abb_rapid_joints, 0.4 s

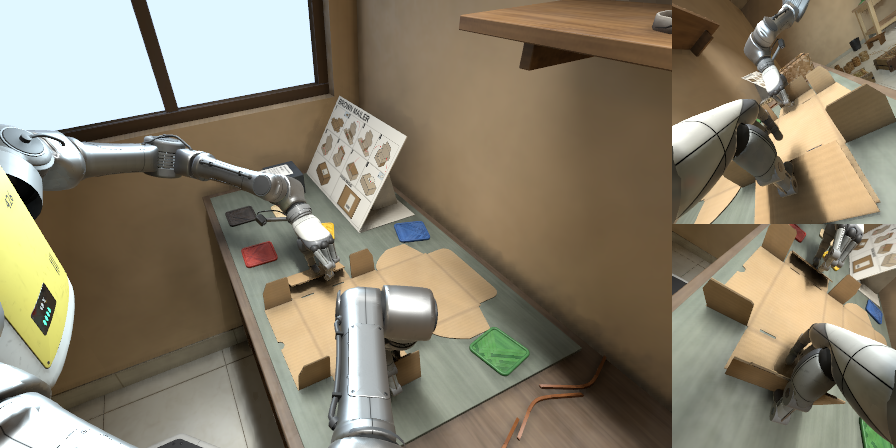R joints 56 53 -69 106 78 -61 -19, 589 -183 23, -5 -27 -96, 16 95 -27, 27, tips 15 20 122, 17 80 123, 6 47 80, -11 44 71. L joints 42 54 -55 106 102 -37 -45, 588 105 47, 6 -36 -93, -16 92 -37, 23, tips 15 -24 121, 17 -80 123, 7 -47 80, -11 -43 72. Torso joints 728. Base. Camera 362 -557 690, 31 76 -58, 91 -42 -6
T_ROB_R: MoveAbsJ [55.9,53.3,-69.2,106.4,78.1,-60.9,-19.0], vmax, fine, tool0;
T_ROB_R: g_MoveTo 27.4;
T_ROB_R: Set_thumb [14.7,20.0,122.1];
T_ROB_R: Set_index [16.8,80.1,122.9];
T_ROB_R: Set_middle [6.4,47.0,79.9];
T_ROB_R: Set_ring [-10.6,43.6,71.2];
T_ROB_L: MoveAbsJ [42.4,53.8,-54.5,106.0,102.2,-37.3,-44.8], vmax, fine, tool0;
T_ROB_L: g_MoveTo 23.4;
T_ROB_L: Set_thumb [15.5,-24.2,120.9];
T_ROB_L: Set_index [16.6,-80.4,123.3];
T_ROB_L: Set_middle [6.6,-47.2,80.3];
T_ROB_L: Set_ring [-10.7,-43.0,71.6];
Set_torso [728.4];
Set_base [0.0,0.0,0.0];

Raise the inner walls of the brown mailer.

T_ROB_R: MoveAbsJ [56.0,53.0,-69.4,106.2,77.9,-61.0,-18.9], vmax, fine, tool0;
T_ROB_R: g_MoveTo 26.7;
T_ROB_R: Set_thumb [15.6,23.7,121.9];
T_ROB_R: Set_index [15.8,85.7,124.7];
T_ROB_R: Set_middle [6.4,47.0,80.0];
T_ROB_R: Set_ring [-10.6,43.6,71.3];
T_ROB_L: MoveAbsJ [39.8,52.8,-51.7,104.4,106.5,-37.2,-50.9], vmax, fine, tool0;
T_ROB_L: g_MoveTo 28.1;
T_ROB_L: Set_thumb [14.3,-19.3,122.3];
T_ROB_L: Set_index [16.7,-80.4,123.2];
T_ROB_L: Set_ring [-10.7,-43.0,71.7];
Set_base [0.0,0.1,0.0];
